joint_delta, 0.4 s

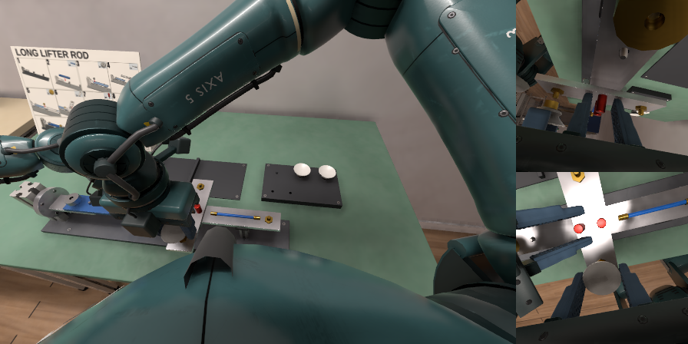R joints 117 -8 -106 105 -67 66 120, 276 106 149, 0 0 -100, -28 -96 0, 47. L joints 108 56 -126 119 -42 42 104, 344 105 119, -19 -69 -70, 96 -27 0, 28. Torso joints 423. Base. Head -10 50. Camera 104 -14 486, 63 -11 -77, -17 -98 0

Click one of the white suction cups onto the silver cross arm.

R491497489498491492500490 L495493492498489493502500 B500500500
